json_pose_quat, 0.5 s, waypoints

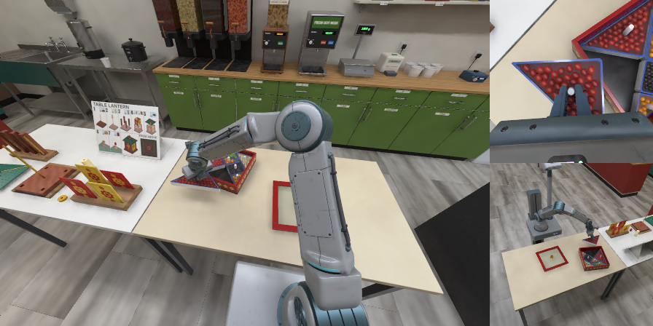R 459 455 980, 28 31 -91, 73 -68 -1, 13. Base. Camera 4 164 1565, 70 12 -71, 17 -99 0
{"arm": {"position": [0.459, 0.455, 0.980], "rotation": [0.090, -0.895, -0.390, -0.196], "gripper": 0.013}, "base": [0.000, 0.000, 0.000]}

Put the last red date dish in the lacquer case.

{"arm": {"position": [0.559, 0.394, 0.975], "rotation": [0.067, -0.934, -0.284, -0.207], "gripper": 0.000}}
